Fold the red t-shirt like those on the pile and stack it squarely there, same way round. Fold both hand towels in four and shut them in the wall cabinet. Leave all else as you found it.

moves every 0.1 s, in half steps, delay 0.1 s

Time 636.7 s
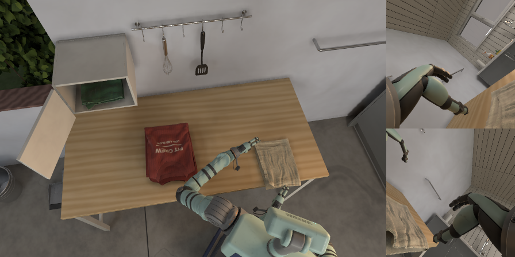C562 R617848340546556569531417546070t512498605i518580605m503580605e663844273 L582843404568556548455583468070t512502605i518420606m503420606e492839321

B497438580
B497438580
B498438579
B498439577
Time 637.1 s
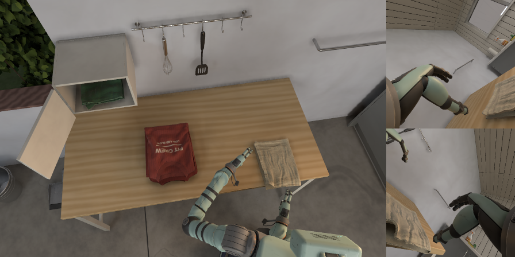C562 R620848334528556578519417553070t512498605i518580605m503580605e681844280 L571843387554556563464583458070t512502605i518420606m503420606e504839284

B497442574
B497445570
B498449564
B498454558
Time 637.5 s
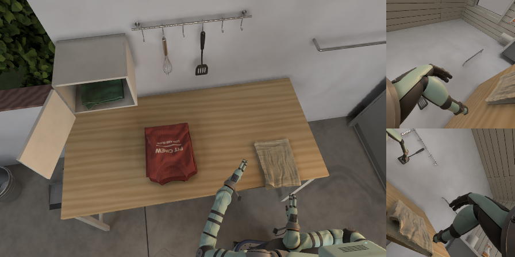C562 R625848329510556582507417555070t512498605i518580605m503580605e695844290 L566843370539556574474583451070t512502605i518420606m503420606e522839255

B498460552
B498466544
B498472535
B498479527
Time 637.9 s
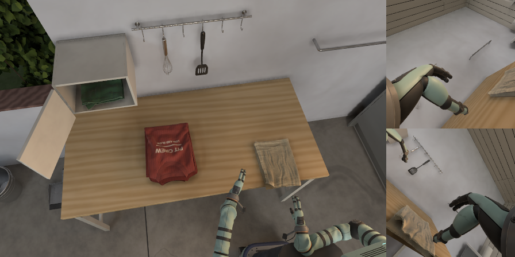C562 R629848326497556583498417556070t512498605i518580605m503580605e703844297 L564843358527556578482583447070t512502605i518420606m503420606e536839239

B498486518
B499494509
hold
hold
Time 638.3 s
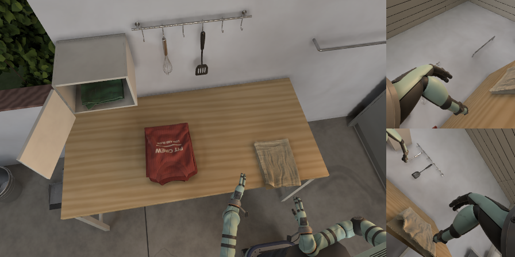C562 R630848325493556583496417556070t512498605i518580605m503580605e705844299 L564843354523556580484583447070t512502605i518420606m503420606e540839235

hold
hold
hold
R520506508501496502500t500499500i500501500m500501500 L530506491503488500500i500499500m500498500
